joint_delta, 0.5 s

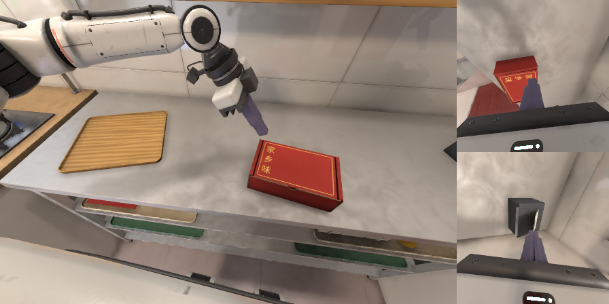R joints 118 79 -119 56 -67 51 -131, 565 -698 146, 69 -5 -72, 72 20 67, 0. L joints 99 32 -92 96 109 -62 -34, 490 -4 128, 7 -52 -85, 99 -5 12, 0. Torso joints 271. Base. Head 12 50. Camera 146 15 436, 63 13 -77, 20 -98 0

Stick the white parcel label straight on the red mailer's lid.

R525489516487478538511499 L500500500500500500500501
